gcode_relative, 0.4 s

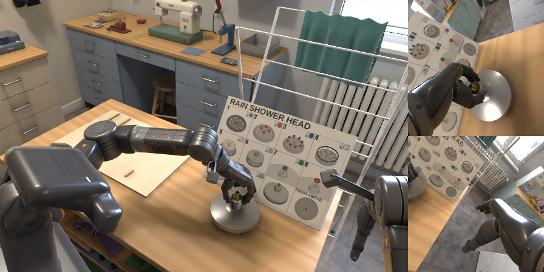R 557 -277 254, 0 0 -100, 97 24 0, 96, tips 15 -12 123, 21 106 124, 4 106 125, -13 107 122, -28 104 102. L 571 45 75, 0 -2 -100, -76 64 -1, 31, tips 16 -23 124, 24 -69 125, 6 -70 125, -10 -40 65, -21 -39 58. Base. Camera 61 -323 748, 57 58 -58, 73 -68 3

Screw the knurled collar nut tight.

T1 G91 G1 X-0.4 Y0.1 Z0.2
T2 G91 G1 X-0.5 Y0.6 Z-2.5 A0.3 B-0.3 C-16.6 S15.5
T2 M100 (thumb) 0.3 -3.7 -2.2
T2 M100 (index) 0.1 3.1 -1.1
T2 M100 (middle) -1.0 1.6 -0.4
T2 M100 (ring) 0.0 -0.1 -1.6
T2 M100 (little) 0.0 -0.6 -1.7
